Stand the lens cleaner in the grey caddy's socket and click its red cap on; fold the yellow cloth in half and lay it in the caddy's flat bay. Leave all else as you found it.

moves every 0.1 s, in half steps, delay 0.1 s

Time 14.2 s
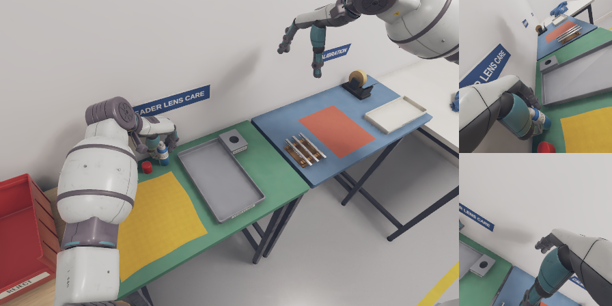C550 R562595424499600500446500584119t521486652i534630654m509630655e687577394 L462663387497600506439502421025t522465653i533421654m509419654e462623257

L504482499
L511466501500498500500
L522452505500496500500
L541444513500494500500t501487497
L559444522500492500500t501486497i499506499m500507498
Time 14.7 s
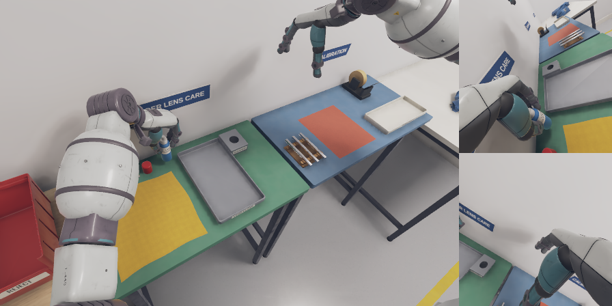C550 R562595424499600500446500584119t521486652i534630654m509630655e687577394 L465655388496600506441502419025t522466653i533421654m509419654e461621257

L573456531500488500500t502484496i499507499m499508498
L581470535500486500500t502483495i499507498m499509497
L590486539500486500500
L594494540501484502500
L595496539503484500500
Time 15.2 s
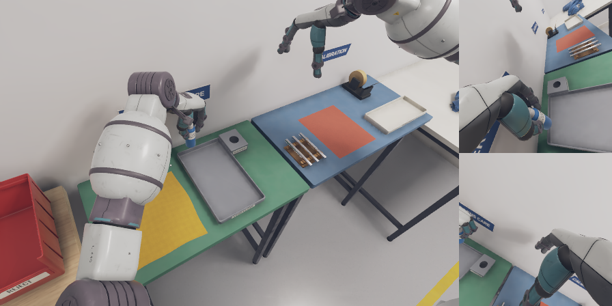C550 R562595424499600500446500584119t521486652i534630654m509630655e687577394 L486646397495600505451502413024t522465653i533421654m508419654e464622265

L595498539502484499500
L594504540500484500500
L592508539501484502500
L583512534503486500500
L569514529503490500500
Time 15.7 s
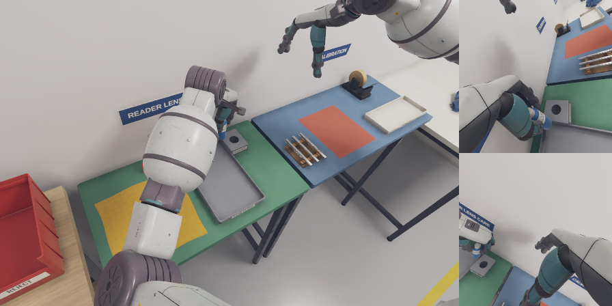C550 R563595424499600500446500584119t521486652i534630654m509630655e687577394 L511647409494600505465502406024t523465653i533421654m508419654e475628277

L547514521500492500500
L530510512
L514506504
Lt500484496
hold
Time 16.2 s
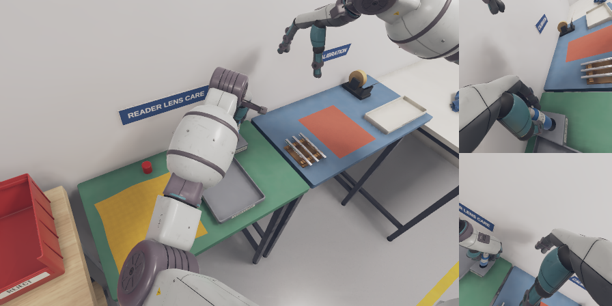C550 R562595424499600500446500584119t521486652i534630654m509630655e687577394 L521650413494600504469502405024t523465653i533421654m508419654e482630283

hold
L502502499503498500500
L504506499
L506510498502500503500
L506510498
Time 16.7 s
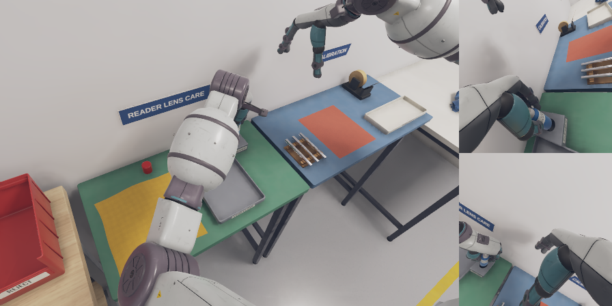C550 R563595424499600500446500584119t521486652i534630654m509630655e687577394 L521651413494600506470504405024t522465653i533421654m508419654e483631282

L503514498
L502518499501500502500
L500522500
L500526500
L500530500
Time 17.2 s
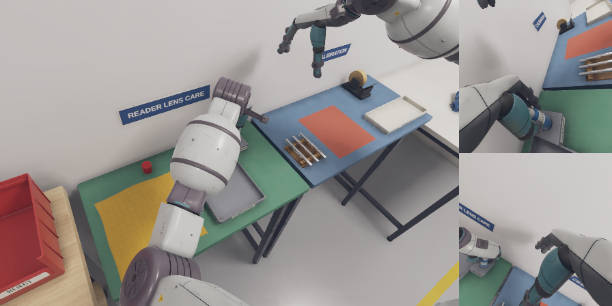C550 R562595424499600500446500584119t521486652i534630654m509630655e687577394 L522656412492599507470504405024t522465653i533421654m508419654e484633281

L502530499
L500522500
L500514500
hold
hold
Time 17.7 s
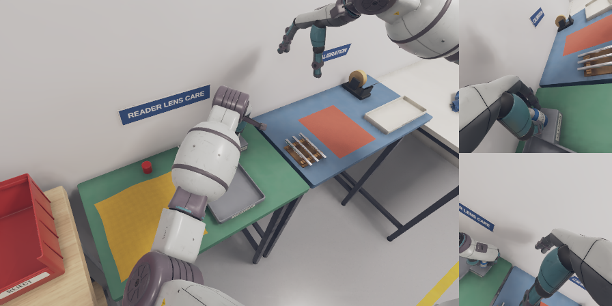C550 R562595424499600500446500584119t521486652i534630654m509630655e687577394 L522662412492599507470504405024t522465653i533421654m508419654e485635279

hold
Lt501488497i499505499m500507497
Lt500496499i500502500m500502499
Lt500501500i500499500m500499500
hold
Lt500501500i500499500m500499500
Li500499500
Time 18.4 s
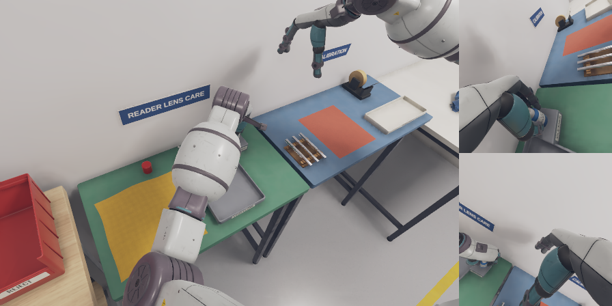C550 R563595424499600500446500584119t521486652i534630654m509630655e687577394 L522662412492599507470504405028t522467653i533420654m508417655e485635279

Lt500503500i500497500m500497500
R500500500 Lt500507500i500492500m500493500
Lt500511500i500488500m500488500
Lt500508500m500492500
hold
Lm501500500
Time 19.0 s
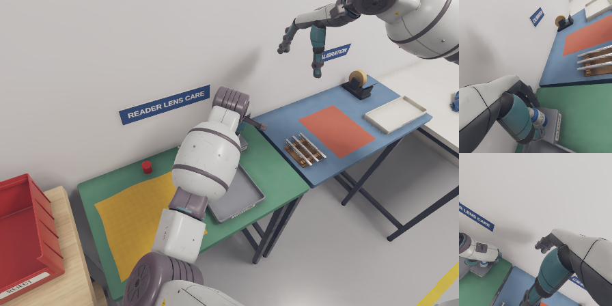C550 R562595424499600500446500584119t521486652i534630654m509630655e687577394 L522662412492599507470504405048t522476653i534408654m508407655e485635279

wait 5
L500498500
L500494500
L500482500
L500468497
L499450496
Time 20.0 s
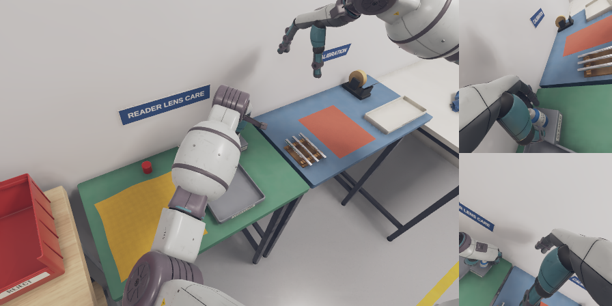C550 R562595424499600500446500584119t521486652i534630654m509630655e687577394 L522660412492599507470504405050t522478653i534407654m509407655e485635280

L496436495
L481438489499504498500
L463454479499506498500t500498500i500501500m500502500
L438474467496508498500m500501500
L419490460496512498500t500492499i500503500m500504499
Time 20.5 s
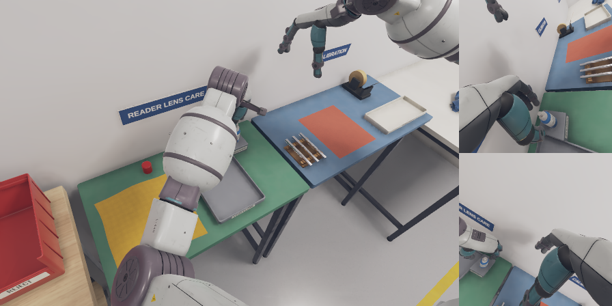C550 R563595424499600500446500584119t521486652i534630654m509630655e687577394 L518646409492599507468504405050t522477653i534407654m509407655e479630280

L404498456498514497500t500499500i500502500m500501500
L397504454496514495500t500495500i500502500m500503500
L394502457495512497500t500503500i500500501m500499500
L394502457495514497500t500502500
L395500458496514498500
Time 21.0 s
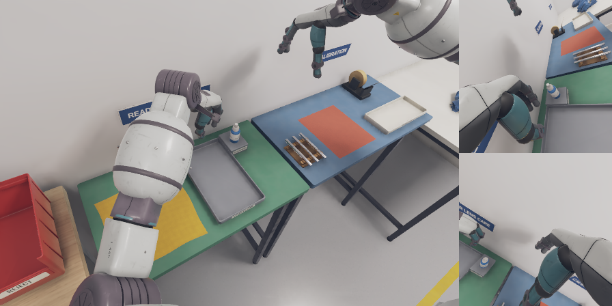C550 R562595424499600500446500584119t521486652i534630654m509630655e687577394 L494645397496600505457502410042t522472653i533409655m509410654e467625267

L397502457496514498500i500500499
L398506459496514498500i500500499
L402514460495512497500
L411532466495510497500
L421550471496510498500
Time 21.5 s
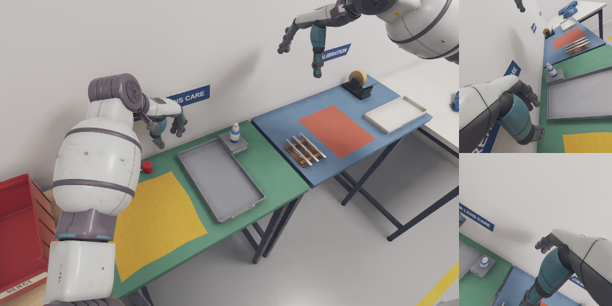C550 R562595424499600500446500584119t521486652i534630654m509630655e687577394 L466646385499600502445501416045t522475653i534409654m509409654e458618257

L437562479497508500500
L450562486500506500500
L467548491500504500500
L481530495498502501500
L492514499
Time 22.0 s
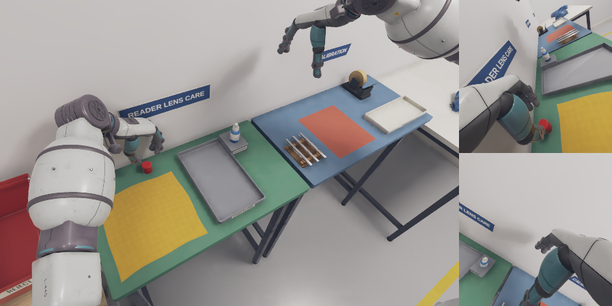C550 R562595424499600500446500584119t521486652i534630654m509630655e687577394 L450661379501600501439501420045t522475653i534409654m509409654e458619254

hold
hold
hold
L500506497
L500514497
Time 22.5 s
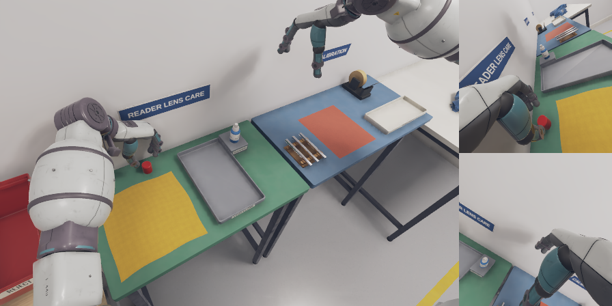C550 R563595424499600500446500584119t521486652i534630654m509630655e687577394 L449662379500600500439500421045t522475653i534409654m509409654e458619254

L500528497
L500536497
L500540497
L500536497
L500524500
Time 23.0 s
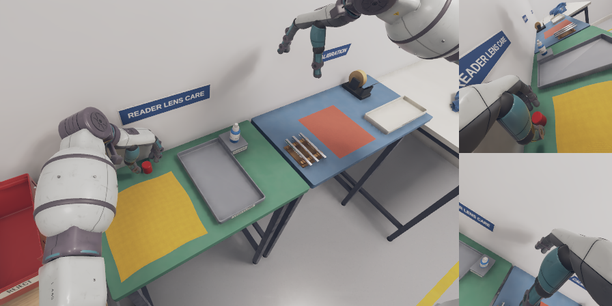C550 R563595424499600500446500584119t521486652i534630654m509630655e687577394 L449670378500600500439500421045t522475653i534409654m509409654e460622253

L500514500
L500506500
hold
hold
Lt500498500i500503500m500503500
Lt500496500i500504500m500504500
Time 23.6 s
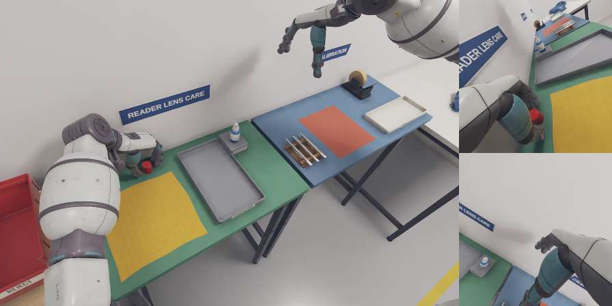C550 R563595424499600500446500584119t521486652i534630654m509630655e687577394 L449674378500600500439500421045t522475653i534409654m509409654e461623253

Lm500504500
Lt500497500i500504500m500504500
Lt500497500i500504500m500504500
Li500504500m500504500
Lt500497500i500504500m500504500
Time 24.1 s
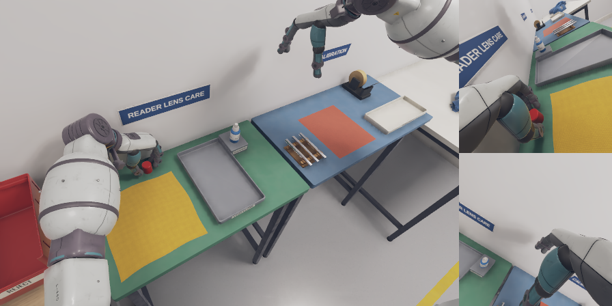C550 R563595424499600500446500584119t521486652i534630654m509630655e687577394 L449674378500600500439500421034t522470653i534415654m509415654e461623253

Lt500497500i500504500m500504500
Li500504500m500504500
Lt499497500i500504500m500504500
Lt499497500i500504500m500504500
Lt500501500i500504500m500499500
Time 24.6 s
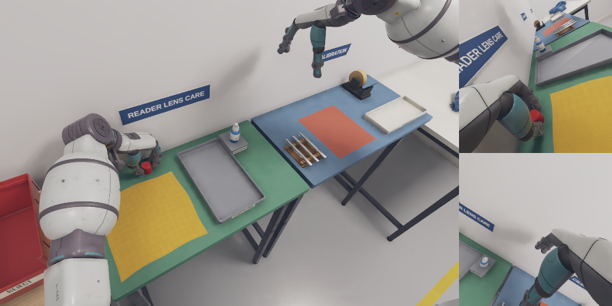C550 R563595424499600500446500584119t521486652i534630654m509630655e687577394 L449674378500600500439500421026t522467653i534421654m509420654e461623253

Li500504500m500499500
Li500504500
Lt500494499i500501499m500503499
Lt501485497i499503498m499507498
Lt501483496i499504498
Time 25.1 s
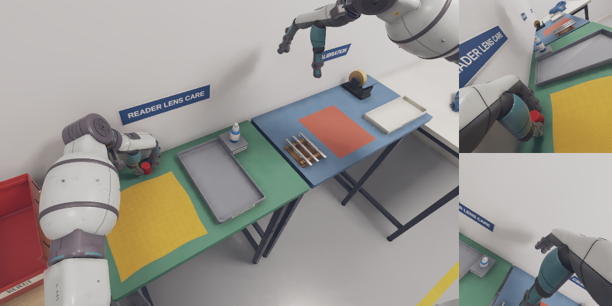C550 R563595424499600500446500584119t521486652i534630654m509630655e687577394 L449674378500600500439500421024t521467653i534425654m509421654e461623253

Li499506498m499507497
Lt501483496i499508498m500509497
Lt502481495i498510497m500510496
hold
Lt502480494i498510497m499511496
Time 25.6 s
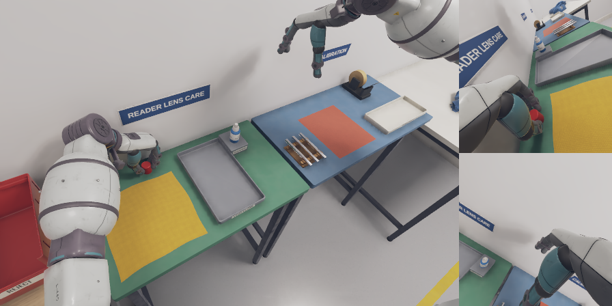C550 R563595424499600500446500584119t521486652i534630654m509630655e687577394 L449674378500600500439500421021t522464653i533424654m509421654e461623253

hold
L500496500
L502486499
L504470499e488486494
L510450500
